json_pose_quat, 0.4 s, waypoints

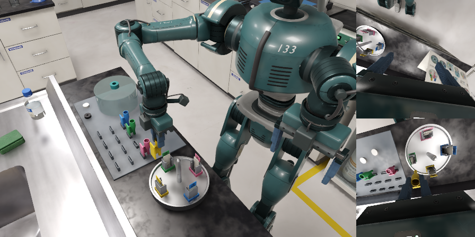R 438 -118 186, 0 -1 -100, 17 99 -1, 21. L 334 249 325, 0 0 -100, 0 100 0, 110. Base. Camera 771 355 797, -49 -55 -67, -73 68 -3
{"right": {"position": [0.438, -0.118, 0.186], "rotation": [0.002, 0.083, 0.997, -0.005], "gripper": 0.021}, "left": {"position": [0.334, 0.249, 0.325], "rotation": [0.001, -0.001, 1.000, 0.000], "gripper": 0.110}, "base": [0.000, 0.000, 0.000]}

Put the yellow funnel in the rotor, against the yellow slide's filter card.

{"right": {"position": [0.451, -0.058, 0.149], "rotation": [0.005, 0.077, 0.997, 0.001], "gripper": 0.000}}
